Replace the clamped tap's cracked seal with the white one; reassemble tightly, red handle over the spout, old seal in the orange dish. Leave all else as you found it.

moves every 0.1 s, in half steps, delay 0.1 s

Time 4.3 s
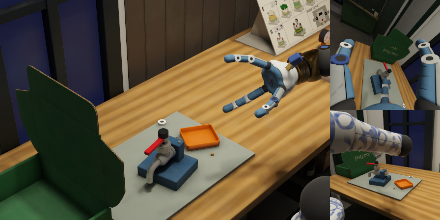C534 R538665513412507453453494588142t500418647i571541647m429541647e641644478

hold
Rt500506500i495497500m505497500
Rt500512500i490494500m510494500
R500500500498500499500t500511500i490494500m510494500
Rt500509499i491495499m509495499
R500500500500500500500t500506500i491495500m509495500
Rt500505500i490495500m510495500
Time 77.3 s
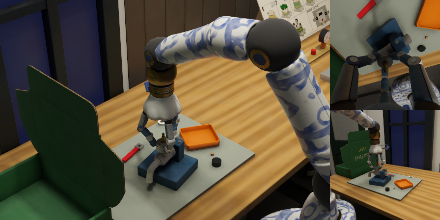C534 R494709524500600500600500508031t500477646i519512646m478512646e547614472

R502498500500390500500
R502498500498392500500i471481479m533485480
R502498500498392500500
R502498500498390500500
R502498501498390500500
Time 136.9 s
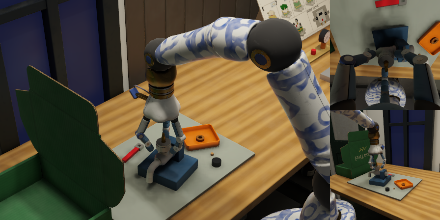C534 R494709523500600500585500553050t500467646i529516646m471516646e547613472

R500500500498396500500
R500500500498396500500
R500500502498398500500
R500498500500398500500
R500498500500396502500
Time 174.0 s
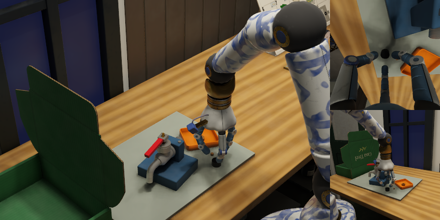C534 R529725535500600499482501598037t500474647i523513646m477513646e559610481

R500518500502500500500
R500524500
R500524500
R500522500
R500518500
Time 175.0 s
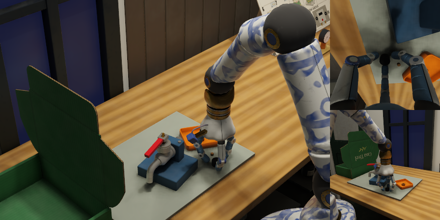C534 R529732536500600500482500598031t500478647i521512647m479512647e556612484

Rt500505500i496498500m504498500
Rt500505500i496498500m504498500
Rt500501500i496497500m500499500
Rt500504498i495497498m505497498
Rt500511495i488493493m513492493
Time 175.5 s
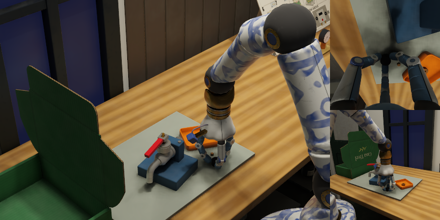C534 R529732536500600500482500598023t500482647i517510647m482510647e556612484

Rt500515492i483490489m519490489
Rt500512494i487492492m515492492
R500498500i488492493m514492493
R500486500500498500500
R500470500500492500500i487492493
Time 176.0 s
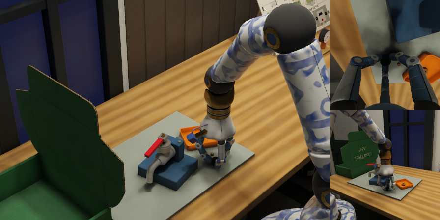C534 R529732535500600500482500598020t500484646i516510646m484510646e556612483

R500452500500468500500
R500434500500442500500
R500418500498422500500i486492492m515491492
R500408500498408500500t500513494i484490491m517490491
R496414499500402500500t500514493i482489490m518489490
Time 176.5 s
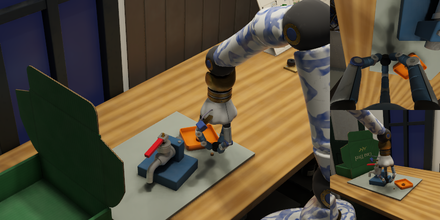C534 R529714535500600500438500578020t500484646i516510646m484510646e568607477

R489426496500402498500t500515492i481489489m519488488
R482442494498402499500m519488489
R476456493498402500500
R472468492498402500500
R467478489500402500500
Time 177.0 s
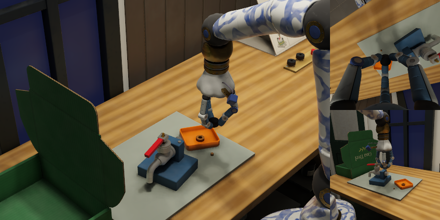C534 R525697534500600500400500496019t500484646i516510646m484510646e572606474

R464484488500402500500
R464484488500402500500
R465486490498402500500
R465486490498402500500
R465484490500402500500
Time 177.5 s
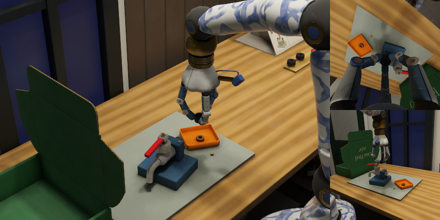C534 R515693531500600500444500417019t500484646i516510646m484510646e569606475

R464484488500402500500
R464486488498402500500
R463486490498402500500
R462488488498402500500
R462494486498408500500
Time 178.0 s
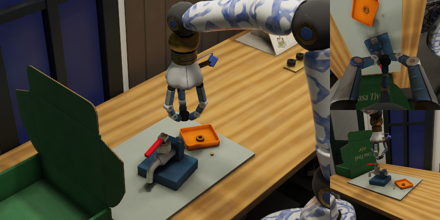C534 R505689527501600500534500406019t500484646i516510646m484510646e566607477

R469498491500430502500
R478500495500456502500
R484504493500468500500e503504524
R485506495500470500500e519508547
R485502497500470500500i482488489m520489489e526512558
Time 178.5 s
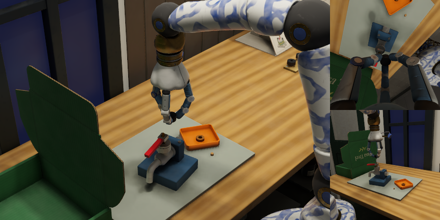C534 R498689525501600500577500436019t500484646i516510646m484510646e565609483

R484500493498468500500e522514561
R482502492498468500500e520518561
R485502495500474502500e517520554
R491500498500486502500e509512529
hold
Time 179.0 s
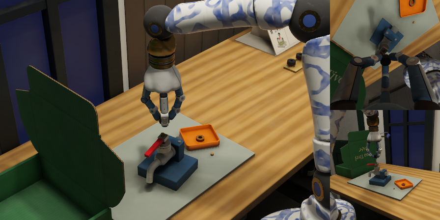C534 R494689524500600501591500458019t500484646i516509646m484510646e570613497

hold
hold
hold
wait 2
R500512500e501506514
R498526500e503512524
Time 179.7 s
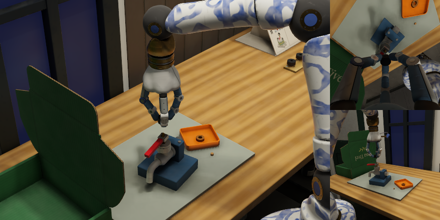C534 R494690523500600500591500459019t500484646i516509646m484510646e570614498

R499530502e501512520
R500530502498502500500t500514493m518488489e499508513
R500524500e498504509
R500518500500500500500
R500514500
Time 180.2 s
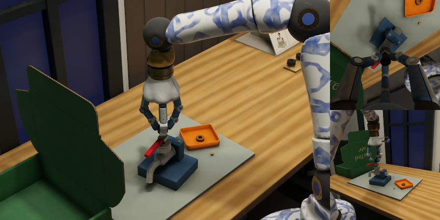C534 R494698524500600500591500458019t500484646i516509646m484510646e570616502

R500512500
R500510500
hold
hold
R500502500500544500500t500518491i478487487m521486487
R500502500502586500500t500519490i476486485m523485485
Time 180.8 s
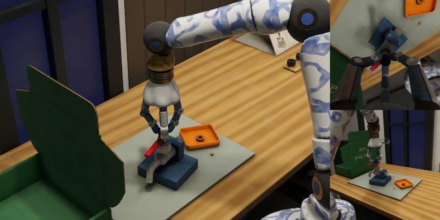C534 R494699524500600500589500454019t500484646i516509646m484510645e569616501

R500502500502602500500t500520489i476486484m524485484
R500502500502604501500
R500502500502604501500
R500500500500604500500
R500500500500604500500
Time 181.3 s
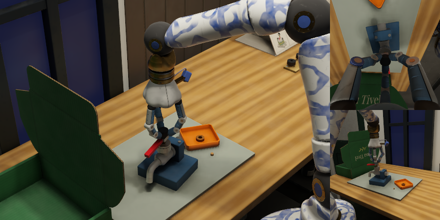C534 R494699524500600500514500401019t500484646i516509645m485510645e566613495

R501500498502604500500
R501500498502604500500m522484485
R500500498500604500500
R500500498500602500500
R500500498502602500500
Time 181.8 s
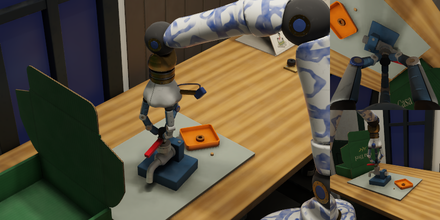C534 R494699524500600499425499434019t500483646i515509645m484509645e564611490

R500500498501604498500
R500500498500604500500
R500500498500602500500
R500500498502602500500i478486486m524486485
R500500498502602500500
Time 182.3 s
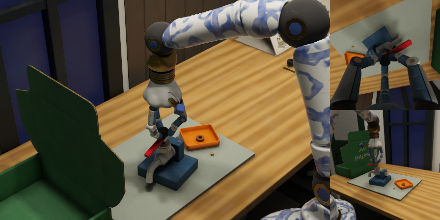C534 R494700523500600500403500525018t500483646i514509645m484508645e562611486

R499500496500602500500
R498500499500602500500
R498500499500602498500
R498500499500604500500
R498500499502604500500t500521488i479484485m524485484e497500497
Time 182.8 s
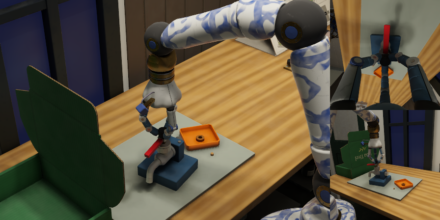C534 R494700523500600499467501594019t500484646i514509645m484509646e560611484

R498500499502602500500
R498500499500602500500
R498500499500602500500
R498500499502602500500
R498500499502604500500
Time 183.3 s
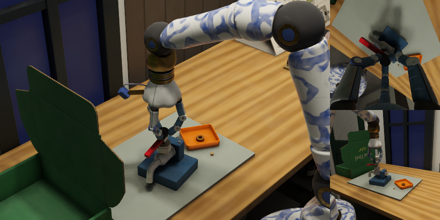C534 R494700524500600500560500580018t500484646i515509645m484510646e558611482

R498500499500604500500
R498500499500602500500
R498500500502602500500
R498500500502602500500
R498500500500598500500
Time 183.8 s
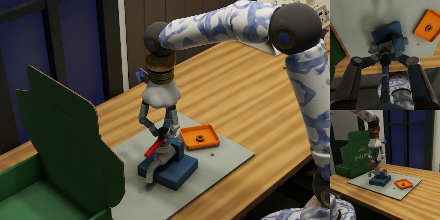C534 R494700524500600500600500495019t500484646i515509645m485510646e556611479

R498500500500576500500m522483484
R500502498500552500500e480502476
R500502498500540500500e460508450
R498500499500534500500e449514438
R498500499502528500500e453516447
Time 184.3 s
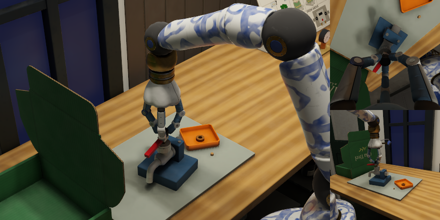C534 R494700524500600499580500440018t500484646i516509645m485510645e549612470

R498500499502522500500t500515493i484489491m516488490e464514461
R498498499500512500500t500504498i495497498m505496498
Rt500499500i500501500m499500500
Rt500499500i500501500m499500500e493504496
Rt500499499i500501499m498500499
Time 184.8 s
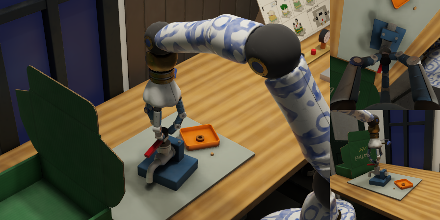C534 R494700524500600500571500429022t500482647i518510646m484511646e544614465

Rt500498499i501501499m498500499
R500500500500500500500t500494500i503502500m495502500
Ri504503500m496502501
R500500500500490500500i504503501m497501501
R500500500500450500500t500498500i501501501m498501501
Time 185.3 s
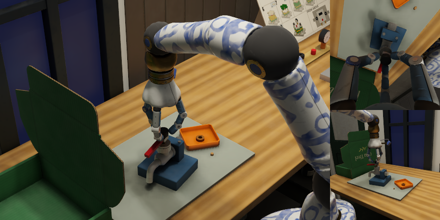C534 R494700524500600500571500430032t500476646i522512646m480512646e544614464

R502500500500410500500
R502498501500394500500
R500500502498390500500
R500500500498390500500
R500498500499392502500
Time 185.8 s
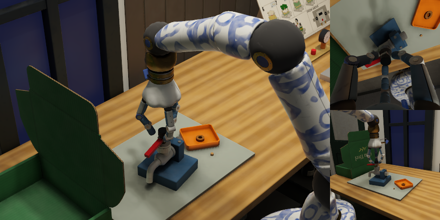C534 R494700524500600500600500510035t500475646i522513647m479513646e548612469

R500498502500392502500
R500500502500392500500
R502500500498392500500
R502498500498390500500
R500498500498390500500
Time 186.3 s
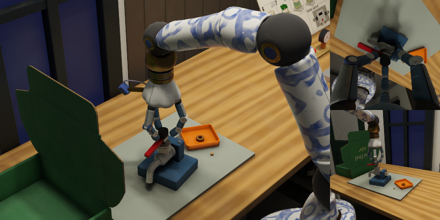C534 R494700524500600500542500591035t500475646i522513647m479513646e552611473

R500500500498392500500
R500500500498392500500
R500498500500392500500
R500498500500392502500
R500500500498390500500
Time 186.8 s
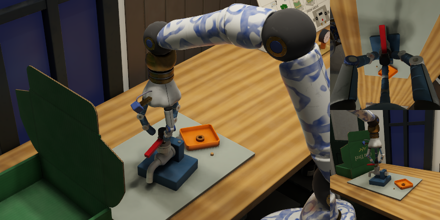C534 R494699524500600500444500583035t500475646i522513647m479513646e554611476

R500500500498390500500
R500500500498392500500
R502498500498392500500
R500498500500390500500
R500500500500390500500
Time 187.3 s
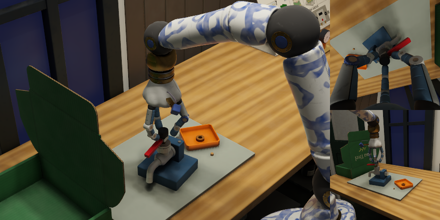C534 R494699524500600500400500493035t500475646i522513647m479513646e556611478

R500500500498392500500
R500498500498392500500
R500498500500392500500
R500500500500392500500
R500500500498390500500
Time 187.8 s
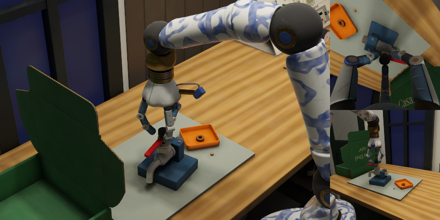C534 R494699523500600500455500411035t500475646i522513647m479513646e558611481

R500498500498390500500
R500498500498392500500e504500501
R500500500498392500500
R500500500498398500500t500503500i497498500m502498500
R502498500500424502500t500504500i495497500m504497500
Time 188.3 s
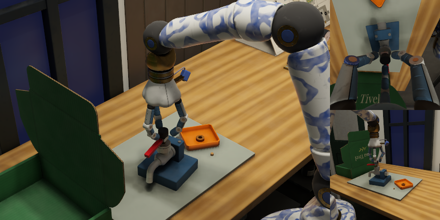C534 R494699523501600499553499415034t500475646i522513647m479513646e559611483

R502500500500450502500t500504500
R500502500500460500500t500504500i495497500m504498500e515504529
R500504500500462498500t500504500i495497500m504498500e533510560
R500500502500464500500t500504500i499500499m504498500e540516575
R498498500499470502500t500499500m502499500e536518566
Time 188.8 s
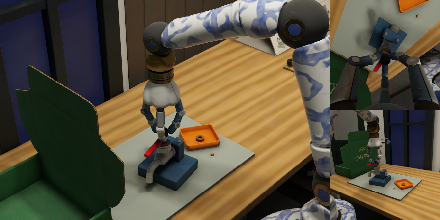C534 R494699524501600500586499449023t500480647i516510647m484509647e566613493

R498498500499484502500t500506497i490493495m509495495
Rt500514493i480487489m518489489
R500498498t500516493i479486488m521488487
R500498498500500500500t500517492i477486486m523487486
R498496499500516500500t500519489i474484482m526486482
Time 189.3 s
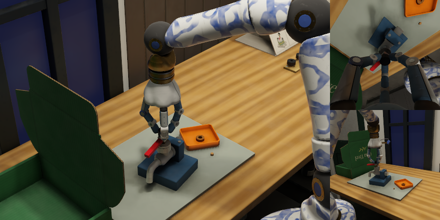C534 R494699524500600500591500458019t500482646i515510646m484508646e568614497

R498496499500556500500
R500496498500590500500i474485483
R500496498502602500500t500519490
R500496498502604500500
R500496498502602501500
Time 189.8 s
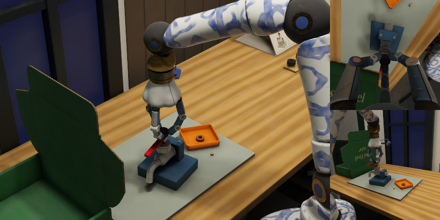C534 R494699524501600500545500411019t500482646i515509646m485509646e565612493

R500496498500602502500
R498496500500604500500
R498496500502604500500
R500496498502602500500m524486484
R500496500502602500500
